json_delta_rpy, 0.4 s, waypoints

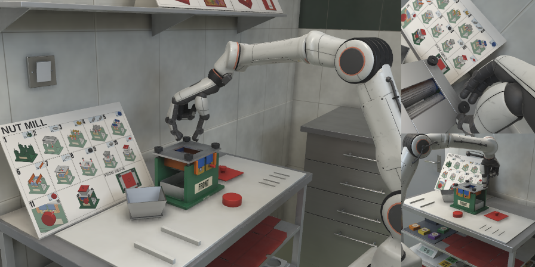R 741 64 173, 4 3 -100, 79 62 5, 31, tips 21 40 176, 34 93 178, 9 93 178, -14 57 93, -30 55 85. Base. Camera -190 907 530, 69 -67 -27, -69 -72 2

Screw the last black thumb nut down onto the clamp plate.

{"arm": {"position": {"x": -0.9, "y": -0.9, "z": -2.9}, "rotation": {"roll": 0.3, "pitch": 0.1, "yaw": -0.2}, "grip": 0.16, "thumb": {"thumb_x": 1.0, "thumb_y": 4.0, "thumb_z": 0.0}, "index": {"index_x": 0.0, "index_y": -5.0, "index_z": 0.0}, "middle": {"middle_x": 0.0, "middle_y": -5.0, "middle_z": 0.0}, "ring": {"ring_x": -0.1, "ring_y": 0.0, "ring_z": 0.0}, "little": {"little_x": -0.4, "little_y": 0.7, "little_z": -0.8}}, "base": {"forward": 0.1, "left": 0.0, "turn_left": 0.0}}
